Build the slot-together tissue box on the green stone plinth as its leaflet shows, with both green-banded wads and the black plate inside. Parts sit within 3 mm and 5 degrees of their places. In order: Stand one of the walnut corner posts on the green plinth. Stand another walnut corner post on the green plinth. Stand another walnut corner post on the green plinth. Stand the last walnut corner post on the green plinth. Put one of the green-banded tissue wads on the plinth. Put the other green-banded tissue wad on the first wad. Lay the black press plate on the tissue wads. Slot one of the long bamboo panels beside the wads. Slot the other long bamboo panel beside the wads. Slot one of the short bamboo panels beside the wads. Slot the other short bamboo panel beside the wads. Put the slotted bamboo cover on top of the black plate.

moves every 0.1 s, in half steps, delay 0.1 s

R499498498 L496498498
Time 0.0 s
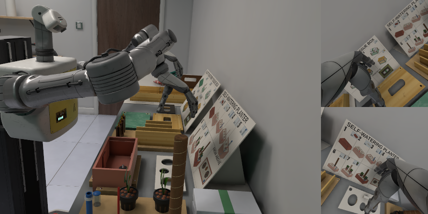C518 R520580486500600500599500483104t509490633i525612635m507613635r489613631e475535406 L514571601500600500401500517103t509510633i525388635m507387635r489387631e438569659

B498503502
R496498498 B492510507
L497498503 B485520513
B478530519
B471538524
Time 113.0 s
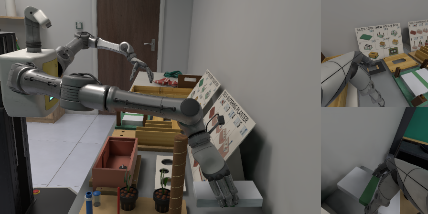C518 R553612414539592506514500401081t509490631i524589636m507585636r489584632e443556446 L476591661500587450400500500103t509510633i525388635m507387635r489387631e371541721

R483412498t494509501
R482398499t494509501m499485497
R477392500t494509500
R474390503t494509500
R468394508t494509500
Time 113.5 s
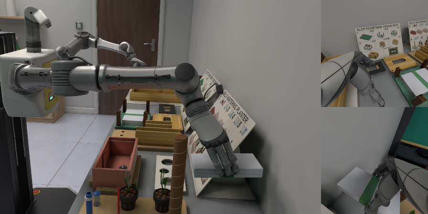C518 R548584414540592505514500401081t509490632i524589636m507585637r489584632e436542442 L476591661500587450400500500103t509510633i525388635m507387635r489387631e371542721

R461402519t494509500
R454410529t494509500
R450430546t494509500i500498500
R445450565t494509500
R443472582t494509500
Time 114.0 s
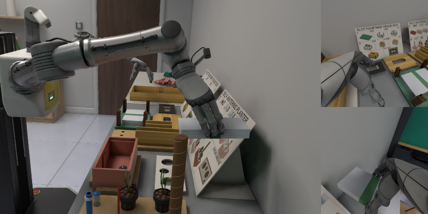C518 R538565422540591505514500401081t509490631i524589636m507585637r489584632e428533438 L476591661500587450400500500103t509510633i525388635m507387635r489387631e371542721

R445486591t494509500
R447500594500494503500t494509500
R450508600500488503500t494509500e482486494
R452514600501484502500t494509500
R454516599501480502500t494509500
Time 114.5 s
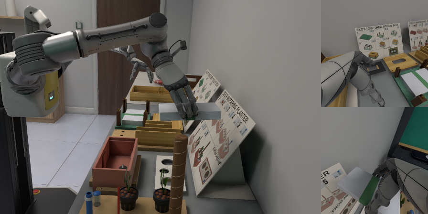C518 R523564449540591507520498402080t509490631i524589636m507585637r489584632e419528434 L476591661500587450400500500103t509510633i525388635m507387635r489387631e371541721

R456520598501476504500t494509500
R458522601501474504500t494509500
R461524601500470503500t494509500
R461524601500468503500t494509500
R461524601500466503500t493509500
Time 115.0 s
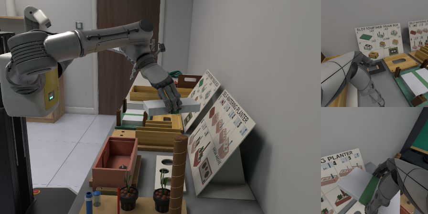C518 R513569473537592514541498409080t509491631i524589636m507585637r489584632e418528433 L476591661500587450400500500103t509510633i525388635m507387635r489387631e371541721

R462524600500464503500t493509500
R464526601500462503500t493509500r501499500e517498512
R465526600500462503500t493509500e520496515
R467524602501460502500t493509500i500498500
R467524602501460502500t493509500
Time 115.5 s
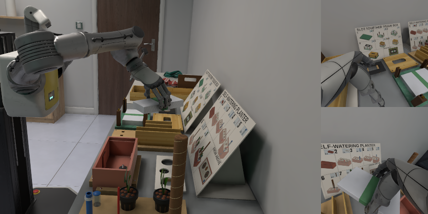C518 R504575500529593523568497427080t509491631i524589636m507586637r490585632e421528435 L476591661500587450400500500103t509510633i525388635m507387635r489387631e371542721

R465524600498462501500t493509500
R467524599498462501500t493509500
R468524600500460503500t493509500
R468524600500460503500t493509500e545504536
R469522602500462500500t493509500e548502543
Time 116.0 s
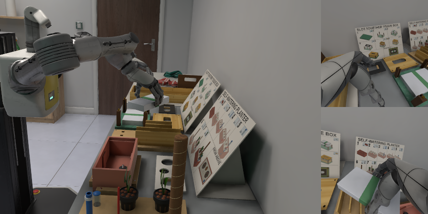C518 R494583530517594530591497459081t509491631i524589636m507586637r490585632e432529444 L476591661500587450400500500103t509510633i525388635m507387635r489387631e371542721

R468522603500464500500t493509500e552506548
R468522603501466502500t493509500e553510552
R469520602501466502500t493509500
R472520602500468500500t493509500
R472520602500472500500t493509500
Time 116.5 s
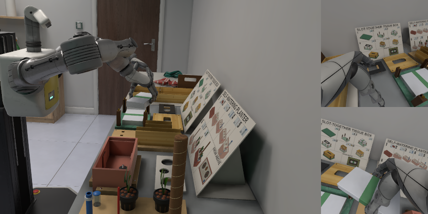C518 R486589558506594533599497489081t509491631i524589636m507586637r490585632e446530459 L476591661500587450400500500103t509510633i525388635m507387635r489387631e371541721

R472518602500474500500t493509500r499499500
R472518602500476500500t493509500
R472518602500480500500t493509500e543508591
R472518599500486500500t493509500e539506592
R475518590501492502500t493509500e532508590
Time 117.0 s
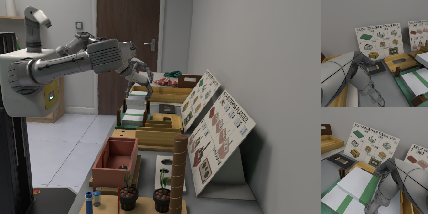C518 R479594586499595532600498509081t509491631i524589636m507586637r489585632e459533482 L476591661500587450400500500103t509510633i525388635m507387635r489387631e371542721

R481516575t493509500e526512580
R488518548502500499500t493509500
R493520526t493509500m500485496
R495514509t493509500
Rt493509500
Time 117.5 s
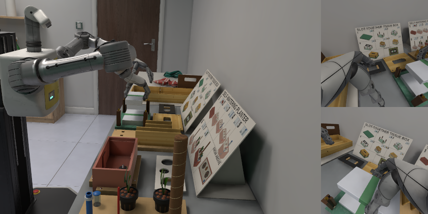C518 R476599599499595532600498510081t509491631i524589636m507586637r489585632e463535495 L476591661500587450400500500103t509510633i525388635m507387635r489387631e371541721

Rt493509500
Rt493509500r501498500
R499498498t493509500
Rt493509500
Rt493509500
R499498496t493509500
Rt493509500
Rt493509500
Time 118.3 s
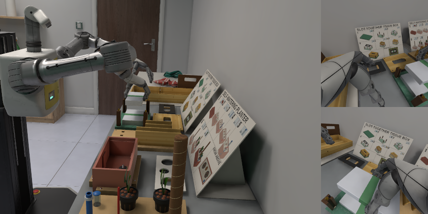C518 R477600599499595532599498510081t509491631i524589636m508586637r490585632e463535495 L476591661500587450400500500103t509510633i525388635m507387635r489387631e371541721

Rt493509500
Rt493509500
R495506497501500502500t493509500
R492516493503498503500t493509500
R492524491503498503500t493509500
R495526491503500503500t493509500
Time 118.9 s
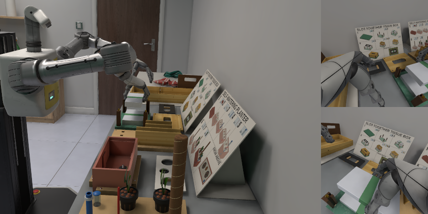C518 R476602598497594533599499511081t509491631i524589636m508586637r490585632e463537494 L476591661500587450400500500103t509510633i525388635m507387635r489387631e371541721

R496534495t493509500
R496546498t493509500
R496552498t494509500
R497548497t494509500
R497538497t494509500
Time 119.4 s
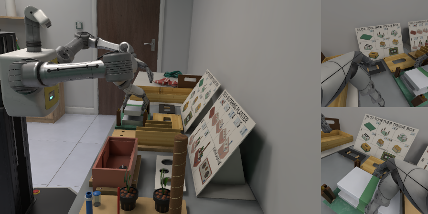C518 R475615597496594534599500510081t509491631i524589636m508586637r490585632e465546494 L476591661500587450400500500103t509510633i525388635m507387635r489387631e371541721

R499526498t494509500
R499514498t494509500
Rt494509500
R497500497t494509501
Rt494509501m499485497
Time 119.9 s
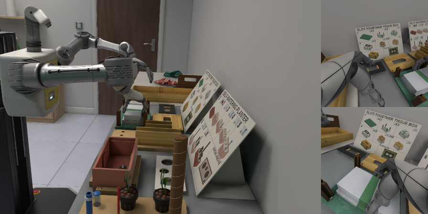C518 R475619597496594534599500510081t509490631i524589636m508586637r490585632e466548495 L476591661500587450400500500103t509510633i525388635m507387635r489387631e371541721

Rt494509500
R499500498t497504500i500499500m500492499r500499500
Rt500500499i500499500m500499500r500499500
Rt500499500i500501500m500501500r500501500
Rt500500499
Ri500502500r500502500
Rt500500499m500500499
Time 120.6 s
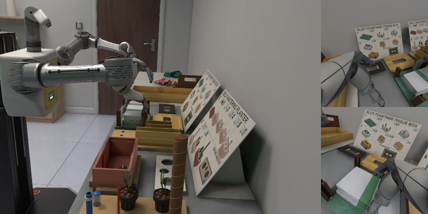C518 R475619597497594534599500510086t509487630i525590636m508588637r490586632e466548495 L476591661500587450400500500103t509510633i525388635m507387635r489387631e371541721

Rt500496498i500506500m500504499r500505500
Rt498488497i500512500m499510499r500510500
Rt498482493i500517499m499516498r499517499
Rt498486491i500519496m499518499r499517499
Rt499490492i500518493m500518497r499518497
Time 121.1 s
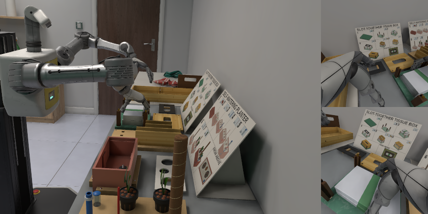C518 R475619597496594534599500510104t507471625i525607635m507602635r489602632e466548495 L476591661500587450400500500103t509510633i525388635m507387635r489387631e371541721

Rt499492493i500515492m500516495r500517495
Rt500494495i500512493m500515492r500516492
Rt500496496m500511493r500510494
Rr500508495
Rm500503498
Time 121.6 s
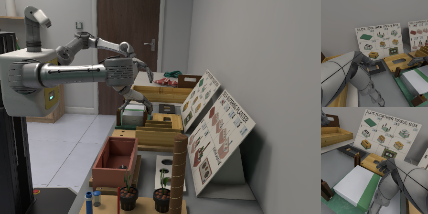C518 R475619597496594534599500510104t506461615i525628625m507626627r489625623e466548495 L476591661500587450400500500103t509510633i525388635m507387635r489387631e371541721

hold
Rt500501501
Rt500502502
Rt500503502
Rt500503502
Rt500503502
Rt500503502
Rt500503502
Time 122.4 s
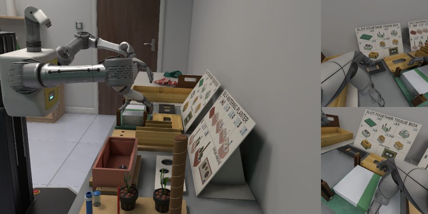C518 R475619597496594534599500510104t506466618i525628625m507628625r489629621e466548495 L476591661500587450400500500103t509510633i525388635m507387635r489387631e371541721

Rt500503503
R497502497
R497514497t500502503
R499522498t500502503
R499516498t500503503
hold
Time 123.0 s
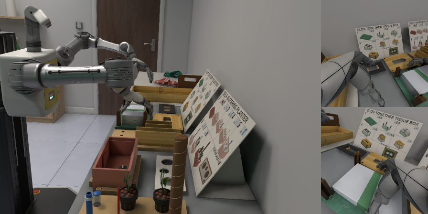C518 R475622597496594534599500510104t506469623i525628625m507628625r489629621e466550495 L476591661500587450400500500103t509510633i525388635m507387635r489387631e371541721

Rt500502501
Rt500501500
R497496500
R492488499
R486478499
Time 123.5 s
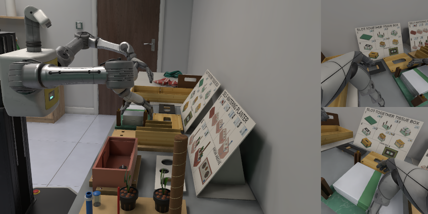C518 R475622597496594534599500510104t507475626i525628625m507628625r489629621e466550495 L476591661500587450400500500103t509510633i525388635m507387635r489387631e371541721

R490472498t500498499
R496468498t500499499
R497456497
R497448497
R497450497494506499500
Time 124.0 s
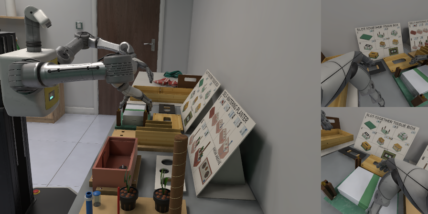C518 R473612597496594534599500510104t507476626i525628625m507628625r489629621e465544494 L476591661500587450400500500103t509510633i525388635m507387635r489387631e371541721

R499456496487510500500
R502460493480516501500
R504462486476518502500
R506464479474520500500
R507466477474522500500
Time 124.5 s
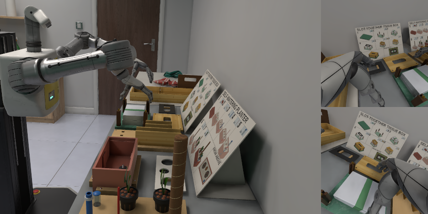C518 R475602594500598518600501496104t507476626i525628625m507628625r489629621e463532502 L476591661500587450400500500103t509510633i525388635m507387635r489387631e371541721

R507470474477520500500
R507472474480516501500
R508476478484512500500
R505478483487508500500
R501486489
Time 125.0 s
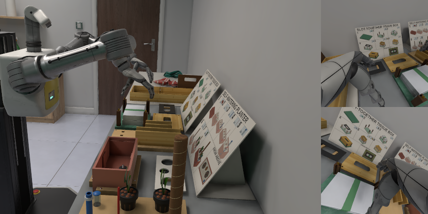C518 R477595587500600501598500482104t507476626i525628625m507628625r489629621e461525507 L476591661500587450400500500103t509510633i525388635m507387635r489387631e371541721

hold
hold
hold
B500501500
B501510501
B503524503
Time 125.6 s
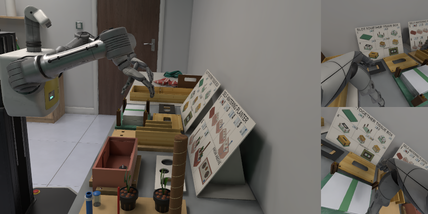C518 R477594587500600500598500481104t507476626i525628625m507628625r489629621e461525507 L476591661500587450400500500103t509510633i525388635m507387635r489387631e371541721

B504538505
R499500511 B505545506
B505545506
B504537506
B502524504
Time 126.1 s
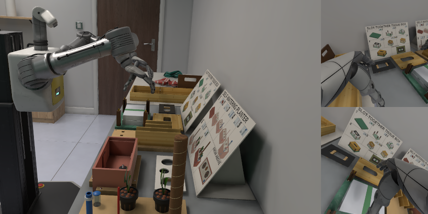C518 R477595612500600500599500484104t507476626i525628625m507628625r489629621e463525533 L475591686501586449400500498103t509510633i525388635m506387635r489387631e369541744

hold
hold
hold
hold
hold
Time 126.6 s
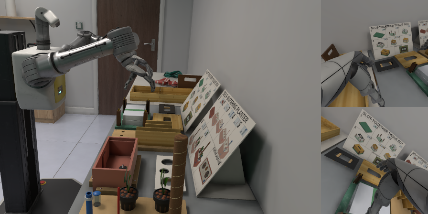C518 R477594614500600501599500484104t507476626i525628625m507628625r489629621e463525535 L474590688501587450400500498103t509510633i525388635m507387635r489387631e368541746

hold
hold
hold
L497498497i500499500
Lt499506498i500492496m500496498r500499499
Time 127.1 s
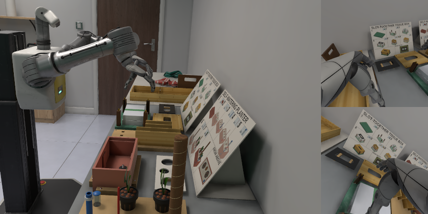C518 R477594615500600500599500484104t507476626i525628625m507628625r489629621e463525535 L474591689501587450400500498103t509510633i525388635m507387635r489387631e368541746

Lt498516492i500481489m500486492r500491495
Lt497523486i500474481m500478485r500485490
Lt498522485i500480483m500480484r500478484
Lt499514488i500490490m500484485r500480483
Lt499510491i500494493
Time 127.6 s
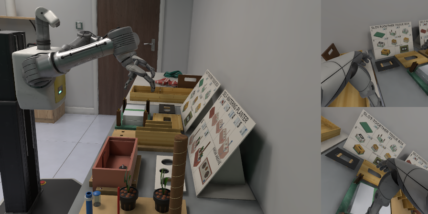C518 R477594615500600500599500484104t507476626i525628625m507628625r489629621e463525535 L474591689501587450400500498103t506533621i525361616m507364619r489367618e368541746

Li500497496r500493494
hold
Ri500499500
Rt500501501i498497503m499487503r500494502
Rt501506504i495492506m498450496r498466505
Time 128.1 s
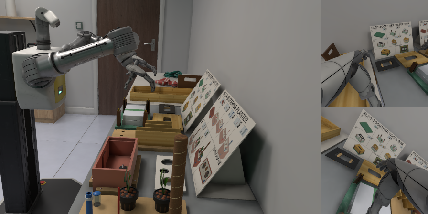C518 R477594615500600500599500484104t507475626i524627626m506625626r489627622e463525535 L474591689501587450400500498103t506539615i525358612m507357612r488357609e368541746

Rt501512506i493486508m499432476r499427483
Rt501513505i494487506m501441456r500429458
Ri497492503m500471466r501458453
Rm501490481r501488469
Rm501498493r501497487
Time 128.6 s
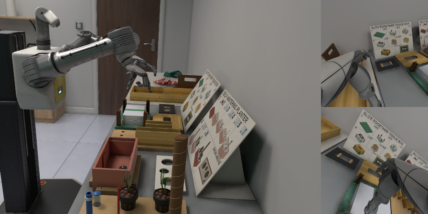C518 R477594615500600500599500484075t509490633i517612634m506548587r488545581e463525535 L474591689501587450400500498103t506539615i525358612m507357612r488357609e368541746

Rm501499495r501499494
hold
hold
hold
R502500483500506500500t501505501i500494501 L514508486503500500500i500501502m500501502r500503502
R507500464500514500500t501508501i499491501 L529520472507500499500t500497502i500505505m500505505r500506505
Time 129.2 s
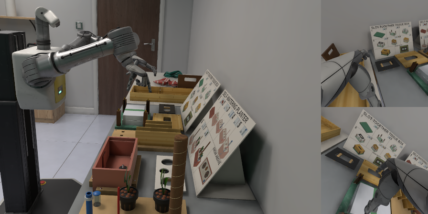C518 R477594615500600500599500483073t509490633i517612634m507547580r489543572e463525535 L475591689501587450400500498103t506539615i525358612m507358612r488357609e370542746

R516502443499524498500t502511501i500489501 L546534458513502500500t501493505i500508508m500508508r500509508
R520504430499530498500t502511500i500490500 L558542448516502500500t501492508i500510509m500510509r500510509
R521504421499534498500t502510500i500490500 L567548440518502501500t501489509i500511509m500510509r500510509
R520502414497536500500t502510500i500490500 L572552437520500499500t501489506i500511508m500511508r500511508
R522502413497538500500t502510500i500489500 L572552434522500498500t501488505i500511508m500511508r500511508
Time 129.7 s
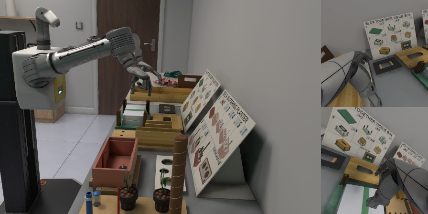C518 R482596601501600500593499462050t511505634i516596635m507547580r489543572e462525526 L487601679499591459400499500103t506530623i525369623m507369623r489369620e388550745

R522502413497538500500t502511500i500489500e489490458 L572552434522502498500i500510507m500511507r500505504
R522502413497538500500t502511500i500489500e484480464 L572554434522502498500i500505503m500505503r500505503
R522502413497538500500t502509500i500490500e486488460 L571554435522502498500t500498500i500504502m500503502r500504502
R523504414496536498500t501507500i500490500e485488466 L566548442519502498500t500497501
R522504413496536498500t501507500i500489500e484484467 L558542448516500497500t499500500i500505502m500503501
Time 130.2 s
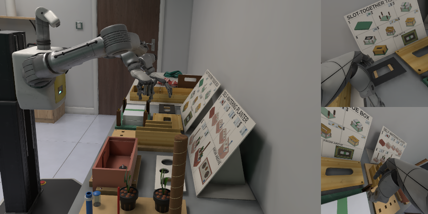C518 R489597575501600498572498430023t514523634i516577635m507547580r489543572e458522512 L509618661499598478400499502103t508517629i525382632m507382633r489382628e422559729

R522502413499538498500t501508501i500495500e484492464 L543534460513500497500t500500501i500501500m500501500
R522500413499538498500t501509501i500495500 L530522470510500497500t500498500i500501500m500501500
R522502413497538500500t500501499i500496499m500500499r500500498 L514512486t500498501i500498499m500499500
R523504414497538500500t500500499i500498500m499500500r500500499e487494474 L503502495502500499500
R523506414496536498500t500502500e487492477
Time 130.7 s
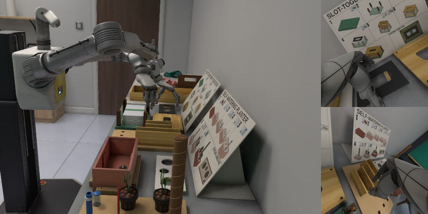C518 R495598552501600496543496410009t515531634i517567635m507547580r489543571e453520501 L518625654500599486400500502103t508515630i525384632m507383633r489382629e430562721

R523504417496536498500t500504500i500498500m500500499e490506472
R523510414497538500500t500499500i499500500m500500501r500500501e495518471
R523516414499538498500t500501500i500501500m500500501
R520524422497532497500i500501500
R517532435497528497500
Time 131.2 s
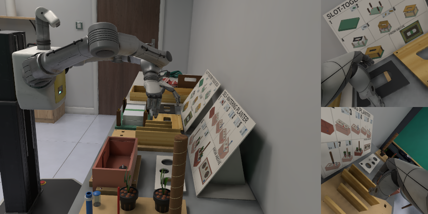C518 R501601531500600494513494401008t516532634i517567636m507547580r489543571e451522494 L518625653500599486400500502103t508515631i525383632m507383633r489382629e430562721

R510534456499520498500
R504532476
R501518492499502498500
R499504498
R498498501500500500500
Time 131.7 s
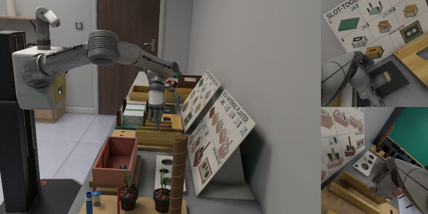C518 R504609521500600493499493400007t516534634i517567635m507547581r489543571e452528491 L518625653500599486400500502103t508515631i525383632m507383633r489382629e430562721

hold
hold
R497498500
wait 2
R497498503 L497498503
hold
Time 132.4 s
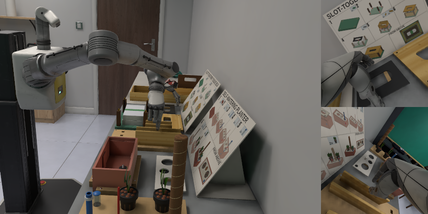C518 R504609521500600493499493400007t516534634i517567635m507547581r489543571e452528491 L518625654500599486400500502103t508515631i525383632m507383633r489382629e430562721

hold
hold
L499512498
L500524497
R497498500 L500530497501500502500
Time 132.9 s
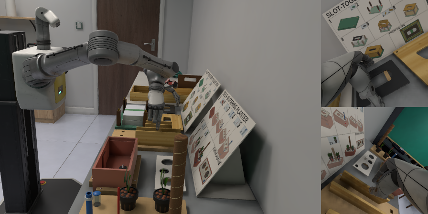C518 R504609521500600493499493400007t516534634i517567635m507547581r489543571e452528491 L518627654500599486400500502103t508515631i525383632m507383633r489382629e431563721

L499528498
L497516500
hold
hold
Lt500498501m500502501r500501501
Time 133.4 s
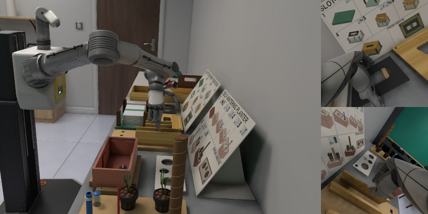C518 R504609521500600493499493400007t516534634i517567635m507547581r489543571e452528491 L518631654499599487400499502103t508515631i525383632m507383633r489382629e431565721

Lt501495502i500503502m500505502r500504503
Lt501495502m500505502r500505502
Li500504502m500505501r500506501
Lt500498501i500505502m500504500r500506500
Lt500498501m500506500r500505500
Lt500498501m500506500r500506500
